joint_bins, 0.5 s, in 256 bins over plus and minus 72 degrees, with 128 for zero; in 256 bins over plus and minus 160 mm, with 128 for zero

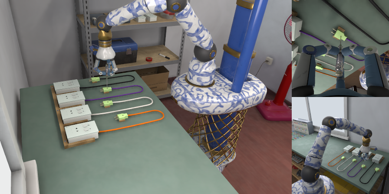R joints -12 36 -40 91 29 64 142, 538 -118 94, 0 6 -100, -100 -3 0, 8, tips 0 -11 131, 8 7 130, -11 7 131. Torso joints 430. Base. Camera 831 964 686, -36 -76 -54, -92 40 5

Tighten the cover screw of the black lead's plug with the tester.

131 127 132 123 124 132 112 0 128 128 128 128 128 128 128 128 128 128 128 128 128
